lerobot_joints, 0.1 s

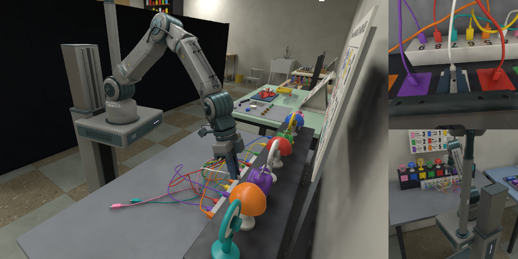R joints 7 44 -20 88 32 31 -32, 676 -222 141, 36 -9 -93, 21 98 -1, 11. Torso joints 544. Camera 729 -751 526, -32 85 -42, 93 37 4
{"j1.pos": 7.4, "j2.pos": 43.9, "j3.pos": -19.9, "j4.pos": 88.5, "j5.pos": 31.6, "j6.pos": 31.2, "j7.pos": -32.2, "grip.pos": 10, "t1.pos": 543.7}

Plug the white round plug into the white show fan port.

{"j1.pos": 7.5, "j2.pos": 45.2, "j3.pos": -20.0, "j4.pos": 86.3, "j5.pos": 31.5, "j6.pos": 31.8, "j7.pos": -31.6, "grip.pos": 0, "t1.pos": 543.7}
